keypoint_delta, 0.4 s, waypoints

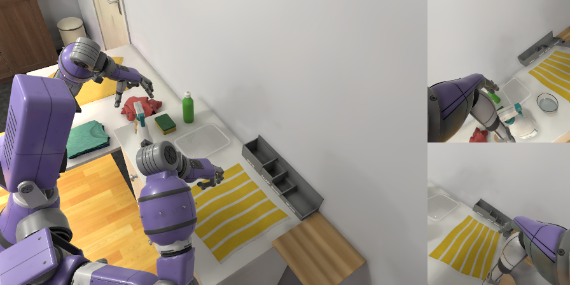R -25 720 495, 0 100 0, 87 0 49, 96, tips 15 -12 123, 24 105 124, 6 106 125, -10 40 72. L -251 688 822, 0 100 0, -87 0 -49, 96, tips 15 12 123, 24 -105 124, 6 -106 125, -10 -40 66. Base. Camera 1955, 2 74 67, 100 -2 0

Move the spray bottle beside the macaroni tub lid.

R504505499500500508491500502t500508501i500489501m500492500r500500494 L499500501506501505497499497t500492501i500511501m500508500r500501500
